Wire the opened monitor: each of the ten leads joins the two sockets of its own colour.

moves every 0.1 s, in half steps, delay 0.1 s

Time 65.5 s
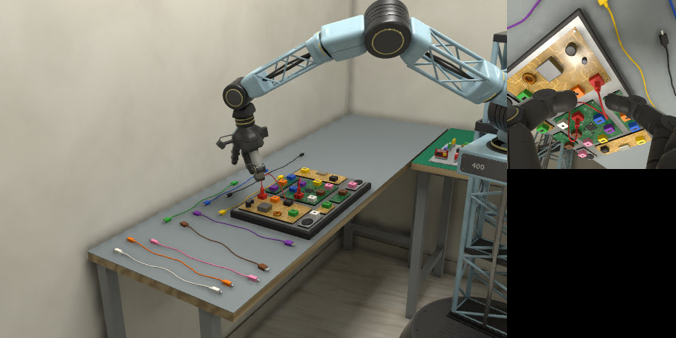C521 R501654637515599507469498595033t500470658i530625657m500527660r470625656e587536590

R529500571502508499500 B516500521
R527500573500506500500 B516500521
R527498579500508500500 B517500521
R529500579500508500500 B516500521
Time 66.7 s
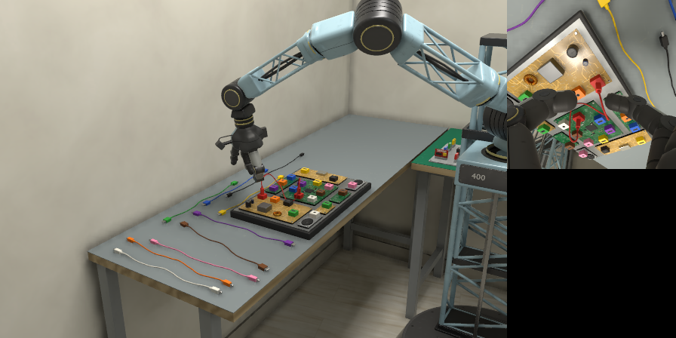C521 R500654637515599507469498595033t500470658i530625657m500527660r470625656e578532578

R513498538 B505500506
R507500527500504500500
R505498520
R505500513 B500500498
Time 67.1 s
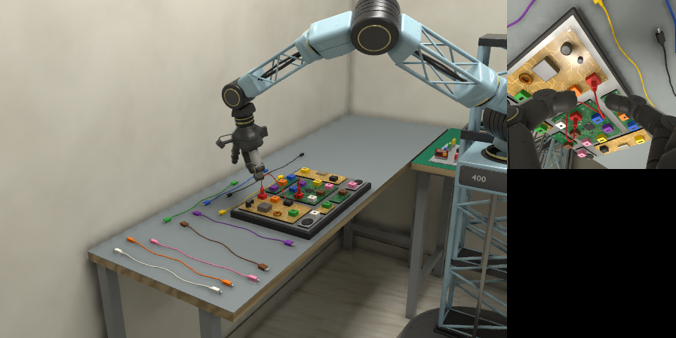C521 R501654640515599507470498596033t500470658i530625657m500527660r470625656e577532579

R502500506 B501500497
R501500502 B501500495
R501500497 B501500494
R502498495 B502500493
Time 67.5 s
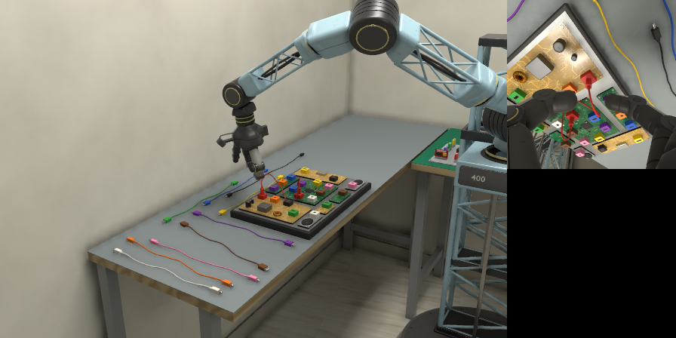C521 R501654643515599507471498596033t500470658i530625657m500527660r470625656e576532580

R501498489500498500500 B503500492
R499500485 B503500490
R499500484500496500500 B503500489
R500500483 B503500488
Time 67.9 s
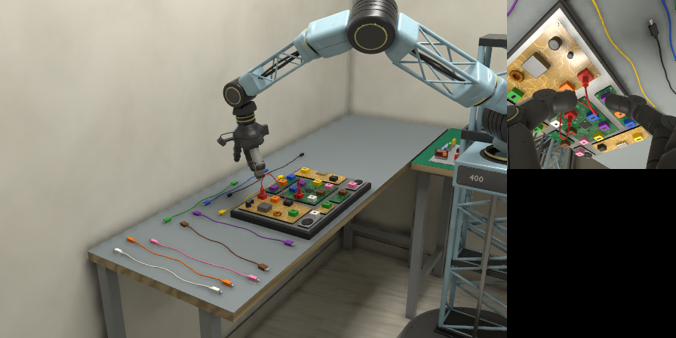C521 R502654644515599507473498596033t500470658i530625657m500527660r470625656e576532581

R499500479500496500500 B504500487
R500500477500494500500 B504500485
R499500473500494500500 B505500484
R498500471500494500500 B505500483
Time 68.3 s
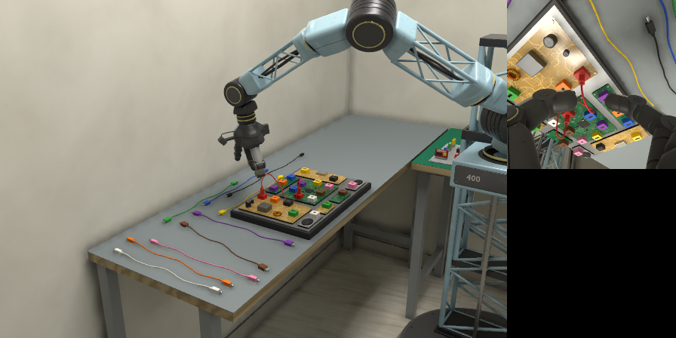C521 R502654646515599506473498596033t500470658i530625657m500527660r470625656e575530582

R497498467500494500500 B505500482
R496498465500494500500 B505500481
R498498463500494500500 B506500480
R496500459500492500500 B506500479
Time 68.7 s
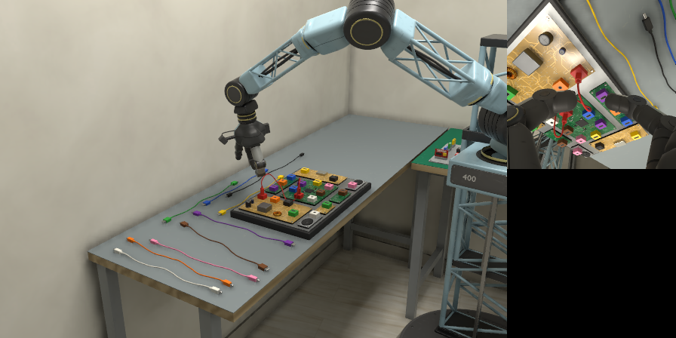C521 R503654648515599507474497597033t500470658i530625657m500527660r470625656e573529582

R496500459500492500500 B506500478
R498500456500492500500 B506500478
R497500454500492500500 B507500477
R496500453500492500500 B507500477
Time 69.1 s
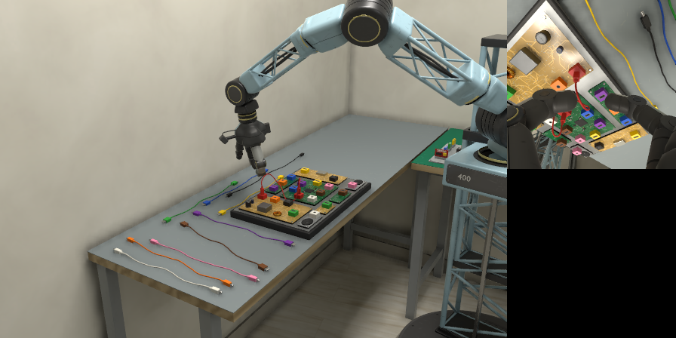C521 R503654648515599507475497597033t500470658i530625657m500527660r470625656e572527582

R496500453500492500500 B507500476
R496500451500490500500 B507500475
R495498449500490500500 B507500475
R495500449500490500500 B507500475
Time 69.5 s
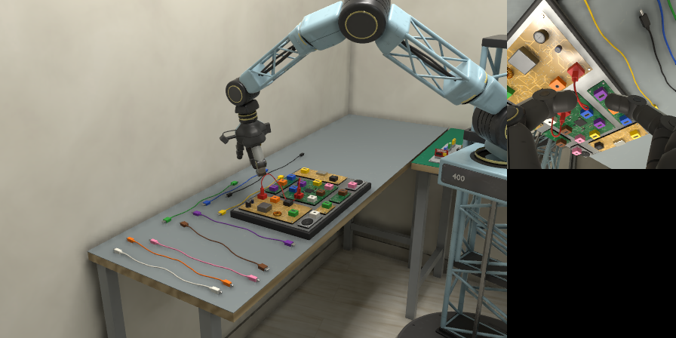C521 R503654649515599507475497597033t500470658i530625657m500527660r470625656e571525583

R494500447500490500500 B507500475
R494500447500490500500 B507500474
R494500447500490500500 B507500474
R494500447500492500500 B507500474
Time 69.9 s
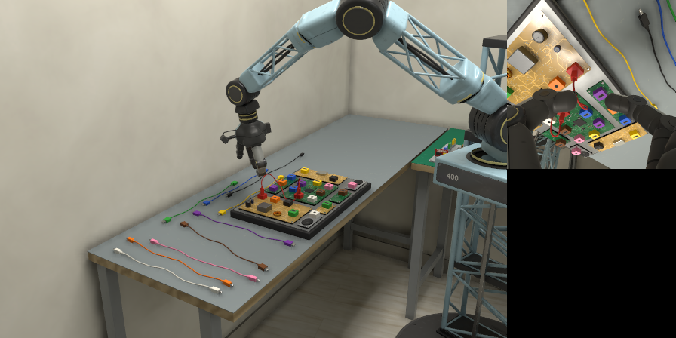C521 R503654649515599507475497597033t500470658i530625657m500527660r470625656e569523583

R494500445500490500500 B508500475
R494500445499490498500 B508500475
R494500445499490498500 B507500475
R494500447500490500500 B507500475
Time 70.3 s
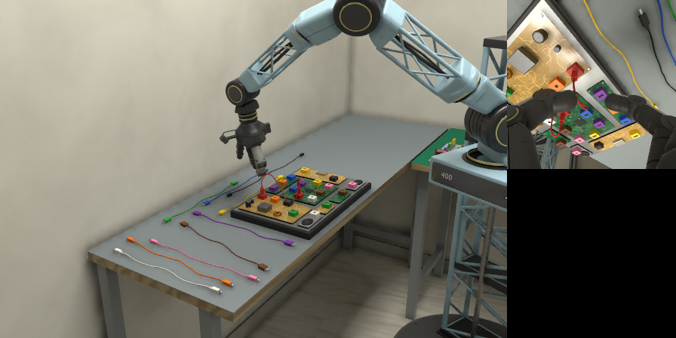C521 R503654649515599507475497597033t500470658i530625657m500527660r470625656e567521583

R494498447500490500500e509492465 B507500476
R494498447500490500500e507492466 B507500477
R494500447500490500500 B506500477
R496500451500492500500 B506500478
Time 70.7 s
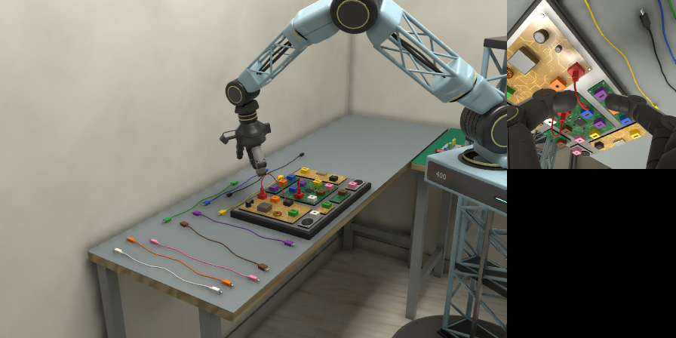C521 R503654649515599507475497597033t500470658i530625657m500527660r470625656e566519582

R494500451500492500500 B506500479
R492500452498492501500 B506500480
R494500453498492501500 B506500480
R496500457500492500500 B505500481
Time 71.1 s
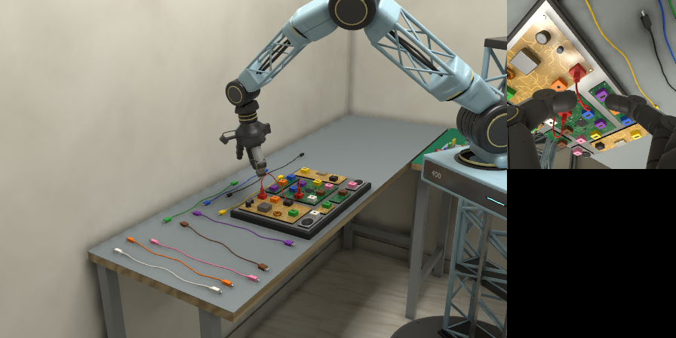C521 R503654648514599507475497597033t500470658i530625657m500527660r470625656e564517583

R494500458500492500500 B505500482
R495498460500492500500 B505500483
R495498461499492498500 B505500484
R495500461499494498500 B504500486
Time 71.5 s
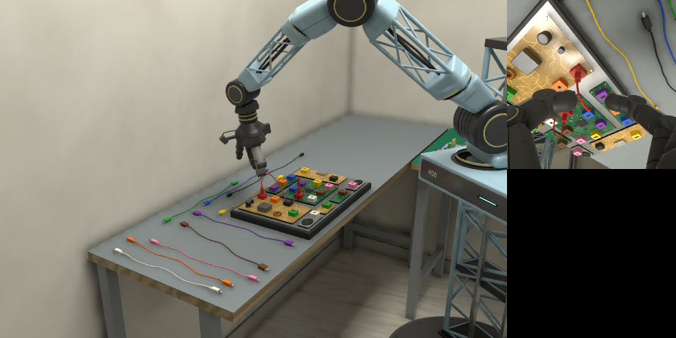C521 R503654647514599507474497597033t500470658i530625657m500527660r470625656e564516583

R495500466500494500500 B504500487
R495500468500494500500 B503500488
R495500472500494500500 B503500489
R495500474500496500500 B503500491
